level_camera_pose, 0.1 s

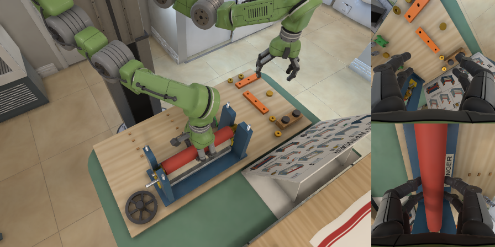R 25 666 337, 0 100 1, -52 -1 86, 37, tips 18 -27 146, 18 27 146, -18 27 146, -18 -26 146. L 307 588 605, 0 100 0, 98 0 -18, 89, tips 18 52 146, 18 -53 147, -18 -52 146, -18 53 147. Base. Camera 800, -2 83 55, 100 3 0
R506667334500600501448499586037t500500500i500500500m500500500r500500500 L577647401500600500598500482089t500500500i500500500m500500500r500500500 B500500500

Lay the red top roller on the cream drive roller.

R506669334500600501448500586022t500519493i500471489m500469487r500529488 L577647401500600500598500482090i500499500
